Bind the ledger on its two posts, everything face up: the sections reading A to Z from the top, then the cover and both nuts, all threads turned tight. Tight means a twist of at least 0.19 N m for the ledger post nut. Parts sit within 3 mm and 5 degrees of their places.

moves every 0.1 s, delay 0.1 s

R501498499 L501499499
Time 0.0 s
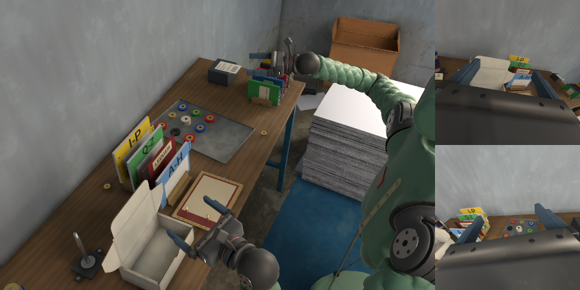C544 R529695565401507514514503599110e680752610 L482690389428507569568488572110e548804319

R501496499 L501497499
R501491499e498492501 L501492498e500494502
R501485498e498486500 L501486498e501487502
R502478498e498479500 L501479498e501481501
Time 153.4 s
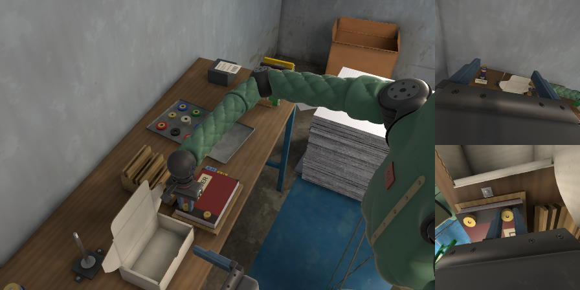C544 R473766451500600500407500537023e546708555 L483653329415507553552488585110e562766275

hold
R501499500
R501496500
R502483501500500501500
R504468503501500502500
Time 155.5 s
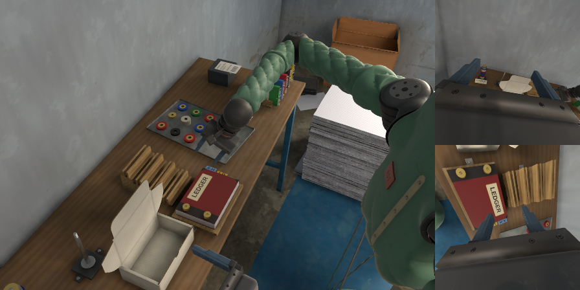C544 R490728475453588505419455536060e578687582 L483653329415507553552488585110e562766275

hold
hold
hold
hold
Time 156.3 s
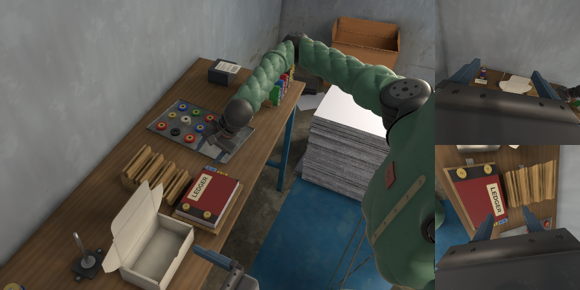C544 R490728475453588505419455536060e577688582 L483653329415507553552488585110e562766275

hold
hold
hold
hold
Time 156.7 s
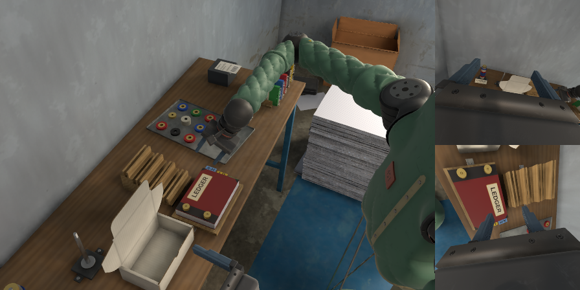C544 R490728475453588505419455536060e577688582 L483653329415507553552488585110e562766275

done
